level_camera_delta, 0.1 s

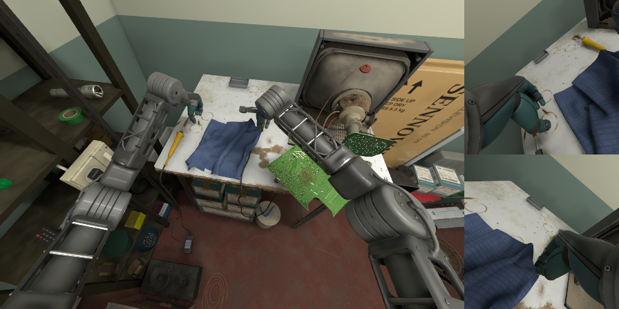R 115 494 491, 0 100 -1, 17 1 99, 0, tips 14 40 124, 22 50 125, 4 49 125, -13 47 121. L -148 474 524, 0 100 1, -27 1 -96, 32, tips 15 -23 124, 21 -70 125, 4 -70 125, -13 -71 122. Base. Head 8 55. Camera 1320, 0 82 57, 100 0 0

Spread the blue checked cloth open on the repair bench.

R541488492500501500500t508543473i496472484m501486492r500500500 L501500500500500500499m500500500r500499499 B500500500 E500500
